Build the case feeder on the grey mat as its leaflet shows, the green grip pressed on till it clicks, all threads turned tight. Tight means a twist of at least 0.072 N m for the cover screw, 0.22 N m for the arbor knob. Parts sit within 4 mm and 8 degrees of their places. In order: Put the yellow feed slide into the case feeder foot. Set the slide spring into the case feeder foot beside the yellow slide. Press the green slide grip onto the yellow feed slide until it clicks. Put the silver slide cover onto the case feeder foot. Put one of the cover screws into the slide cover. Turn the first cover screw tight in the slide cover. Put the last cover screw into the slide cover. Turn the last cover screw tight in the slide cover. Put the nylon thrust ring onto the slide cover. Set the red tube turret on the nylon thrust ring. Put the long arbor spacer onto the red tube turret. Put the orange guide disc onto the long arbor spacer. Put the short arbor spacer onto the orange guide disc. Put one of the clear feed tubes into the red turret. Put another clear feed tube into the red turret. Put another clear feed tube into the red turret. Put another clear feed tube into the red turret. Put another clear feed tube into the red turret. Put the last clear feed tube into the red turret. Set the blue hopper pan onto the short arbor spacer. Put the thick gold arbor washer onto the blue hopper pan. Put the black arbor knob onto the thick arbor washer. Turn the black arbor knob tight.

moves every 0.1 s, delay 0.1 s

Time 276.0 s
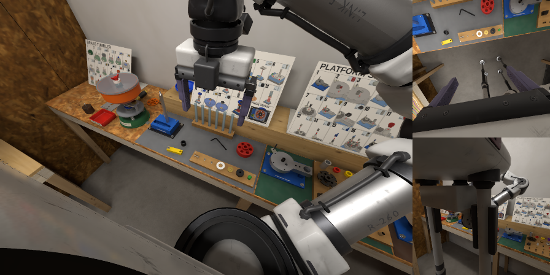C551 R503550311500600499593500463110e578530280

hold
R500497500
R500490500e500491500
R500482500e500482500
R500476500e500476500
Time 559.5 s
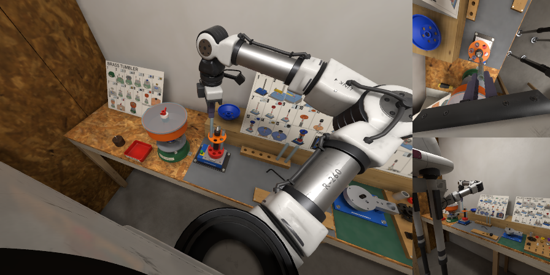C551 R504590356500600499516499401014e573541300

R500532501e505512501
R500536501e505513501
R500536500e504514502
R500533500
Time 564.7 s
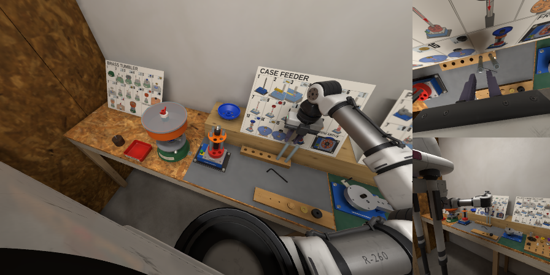C551 R587620349500600500593500464024e596569260

R499515500
R499519500
R500518500
R500514500
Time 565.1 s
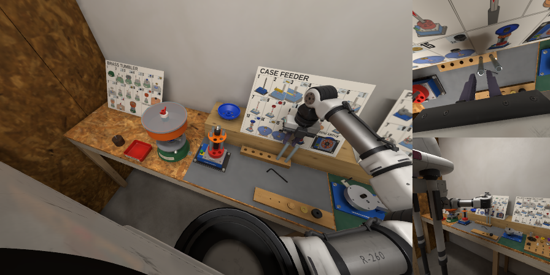C551 R587625349500600500594500465024e596572260

R500511500
R500506500
hold
hold
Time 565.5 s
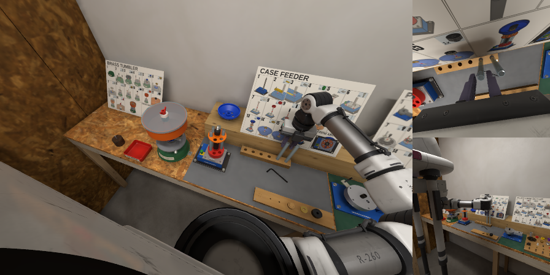C551 R587630349500600500594500465024e596575260

R500500500500500500494
hold
hold
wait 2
R500500500500500500494
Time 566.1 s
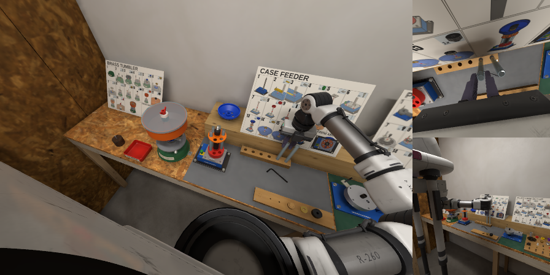C551 R587630349500600500594500465018e596575260

hold
R500500500500500500495
hold
R500500500500500500495
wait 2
R500488500e501490500
R497476500
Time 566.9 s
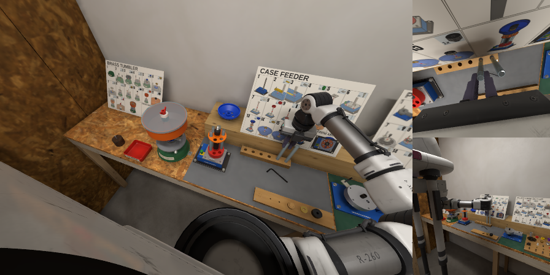C551 R587629349500600500594500465014e596574260

R488469499
R476471497
R465471495
R456472494e498482505
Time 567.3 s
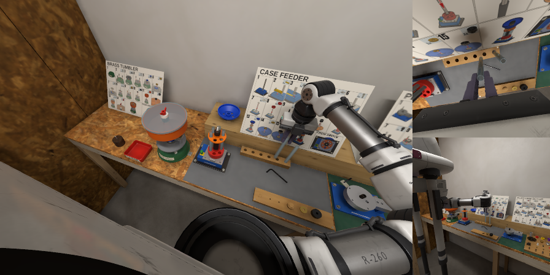C551 R578617348500600500594500465014e595569260

R452472493
R452472493
R452473493
R452473494e495482515
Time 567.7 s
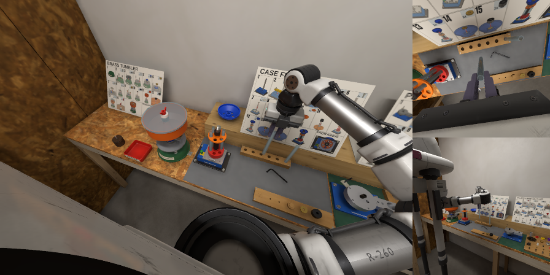C551 R561606345501600500594499465014e595563263

R453472494e493476516
R452472494e490463513
R452473493e488463513
R452473494e487470517
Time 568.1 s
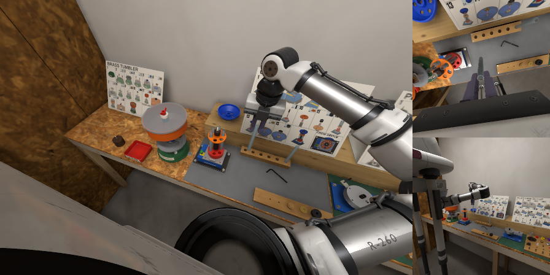C551 R539594342501600500594499465014e590548270

R451475499e485477525
R451477505e483486535
R451482514
R455488520
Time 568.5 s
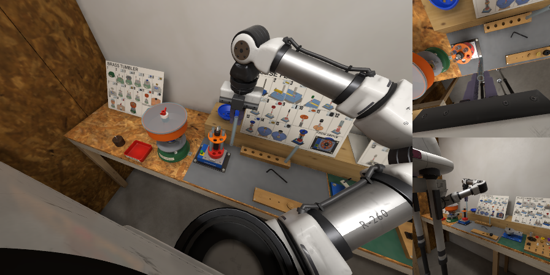C550 R519584344501600499594499465014e583541284

R466499518
R479508512
R491508506
hold
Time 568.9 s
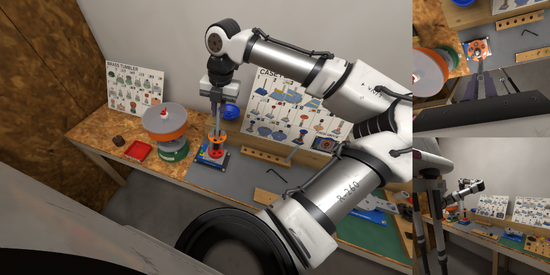C551 R509585350501600499594499465014e577540293

hold
hold
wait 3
R499502500
R498504500500501501500
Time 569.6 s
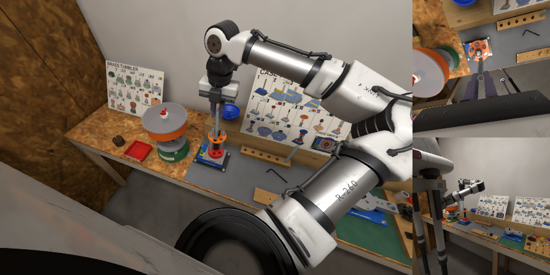C551 R509586350500600499594499465014e577540293

R498504500
R500503500
R500506500
R500509500
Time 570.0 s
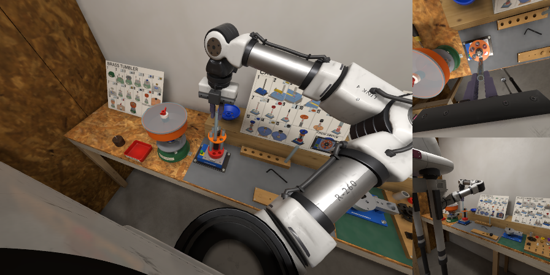C551 R509588350499600499593500464014e578542294

R500508500
R500503500
hold
hold
R500511500e501501499
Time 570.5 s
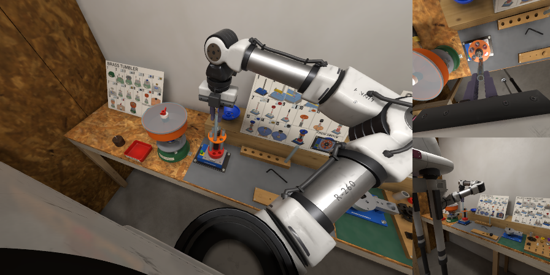C551 R508590350499600499593500464014e578543294

R500522500
R500532500
R500536501
R500536501
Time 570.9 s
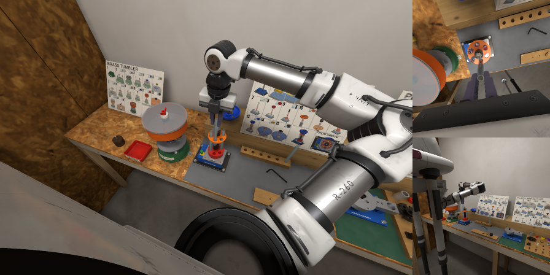C551 R508599350500600499593500464014e579547295

R500533500e502513503
R500525500
R500517500
R500512500
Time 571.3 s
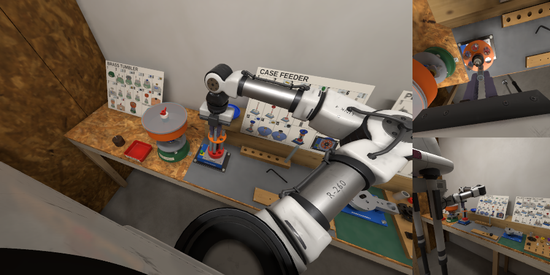C551 R509611350500600499593500464014e580551295

R500510500
R500506500
R500502500
hold
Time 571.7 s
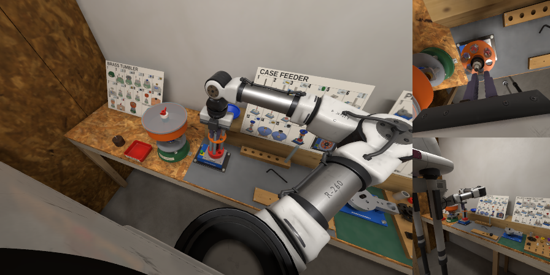C551 R508615350499600499593500464014e580553296

hold
R500506500
R500511500500500500510
R500509500500500500507
hold
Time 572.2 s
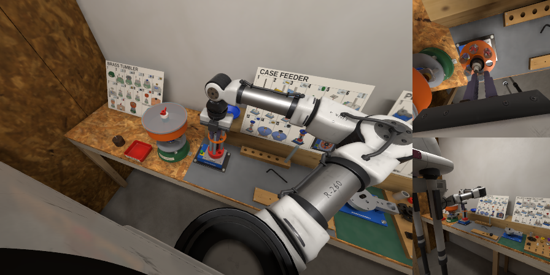C551 R508618350499600499593500464014e581555296

R500501500
hold
hold
hold
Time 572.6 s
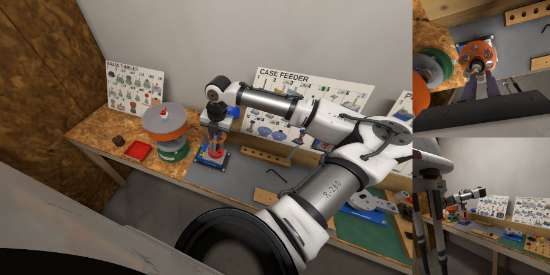C551 R508618350499600499593500464021e581555296

hold
hold
hold
hold
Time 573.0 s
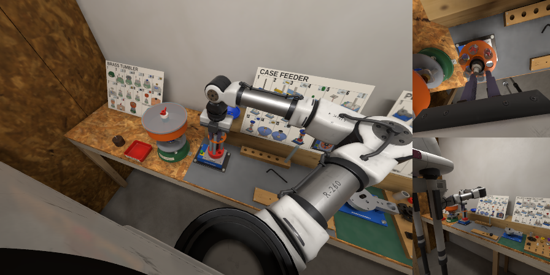C551 R508618350499600499593500464021e581555296

R500487500
R500475500e498486497
R503467500500499500500e499482494
R509468499500498500503
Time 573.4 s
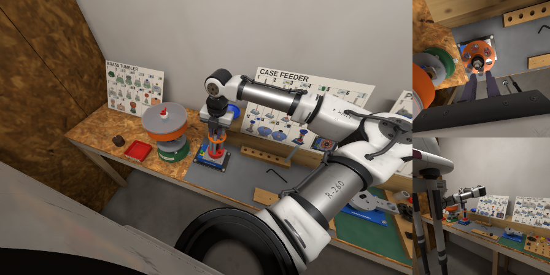C551 R509610350499600499594500465021e580551295

R526475499500494500500
R543486498500490500500
R555495497500488500500e520509464
R558501497500489499500e518510464
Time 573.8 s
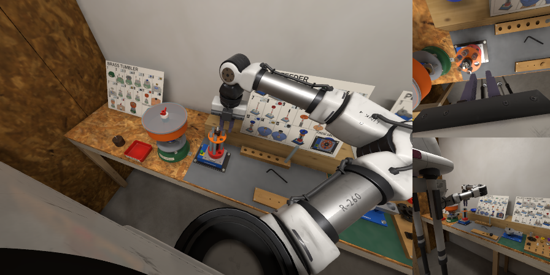C551 R524603349499600500597501476021e586551284

R558507497500492499500e516511465
R557511497500495499500e514514467
R557514497500497499500e511513470
R556516497e509514473
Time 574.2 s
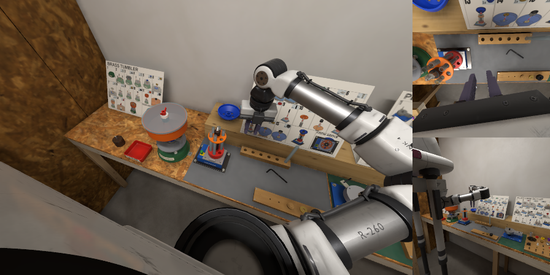C551 R548607348500600500599500485024e592557270

R556516497500499500500e507512475
R556517497500498500500e506513477
R556517497e505513480
R556516498500499499500e503510485
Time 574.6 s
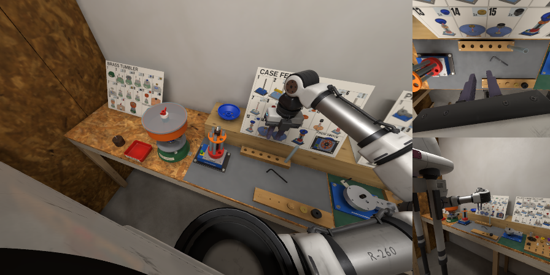C551 R568613347499600500599501487024e594561262

R556516498500499499500e502508488
R553515497500498499500
R545512497
R533510498
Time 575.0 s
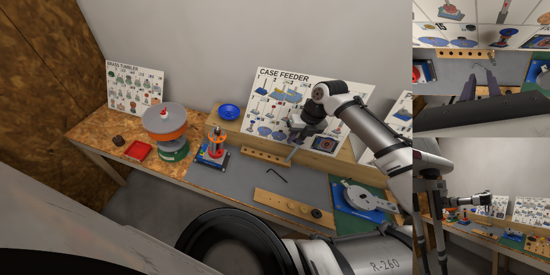C551 R590619345500600500599500489024e596565257

R518505500
R506502500
hold
hold
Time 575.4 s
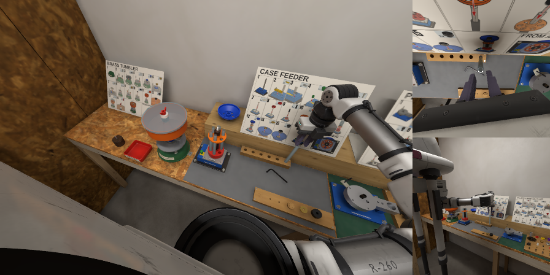C551 R597621345500600500599500489024e596567256

hold
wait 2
R500507500
R500515500
R500519500e500506499
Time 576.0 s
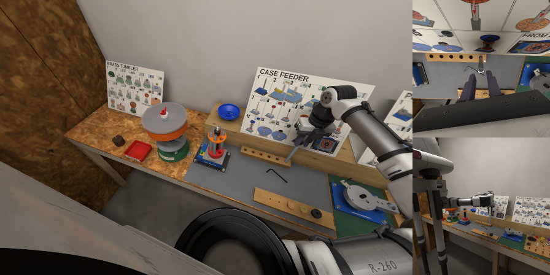C551 R597623345500600500599500489024e596569256

R500517500
R500513500
R500510500
R501506500
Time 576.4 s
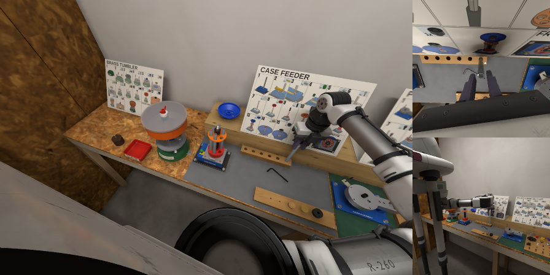C551 R597628345500600500599500489024e596569256

hold
R500500500
R499500500500499500494
hold
R500500500
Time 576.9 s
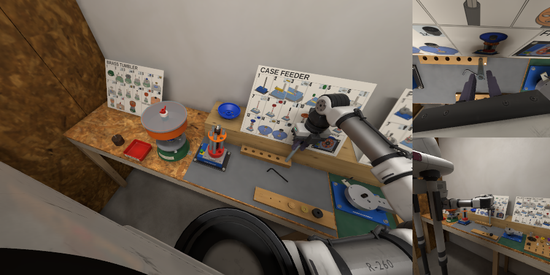C551 R597628345500600500599500490024e596570256

R500500500500500500494
hold
R500500500500500500495
hold
R500500500500500500495
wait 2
R500489500
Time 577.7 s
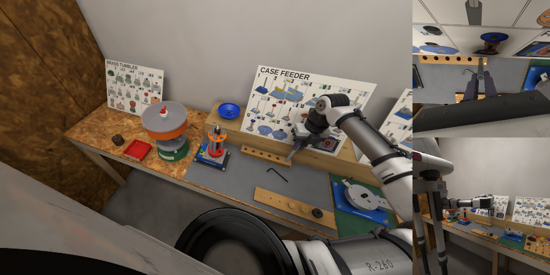C551 R597628345500600500600500490014e596570256

R498477500
R489469501500497500500
R477469501500494500500e498482504
R465469503500490500500
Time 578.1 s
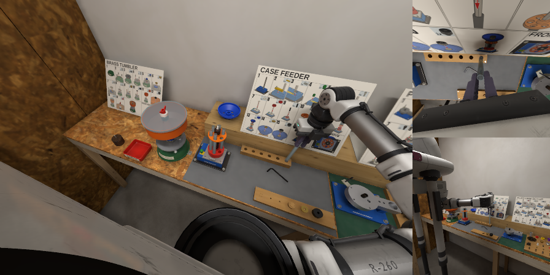C550 R594619346500600500600500493014e596564256

R458469503500488500500
R454470504500487501500
R454471503499487501500e496484514
R454470504499487501500e495481516
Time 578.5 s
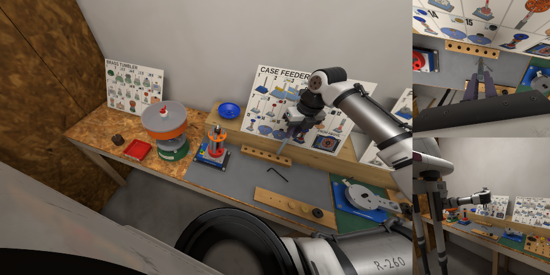C551 R577606347500600500600500510014e594558260

R453470504500487500500e494482518
R452473503500487500500e493484519
R451476503500487500500e492486522
R450478504500486501500e491488525
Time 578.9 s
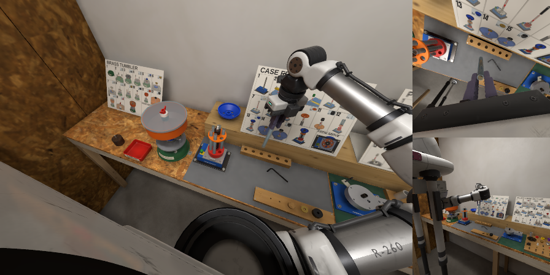C551 R557595348501600500596500528014e591551268

R449480504500485501500e489489528
R448482504500485501500e487488529
R448482504500486500500e485487531
R448483504500486500500e483487532
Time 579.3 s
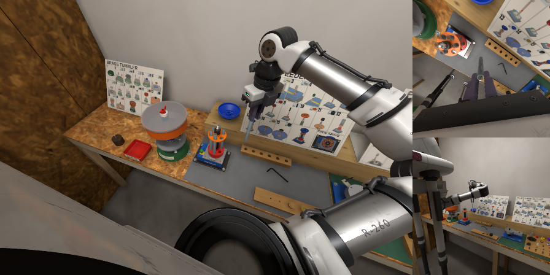C551 R536586350500600500588500547014e586546280

R451485503500486500500e482489531
R463495502500489501500e486495524
R476504502500493501500
R489507501
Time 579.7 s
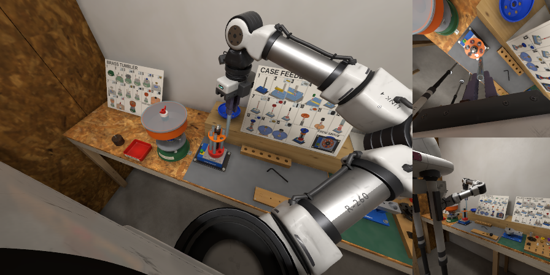C551 R520582351501600500579500561014e581543289

hold
hold
hold
hold
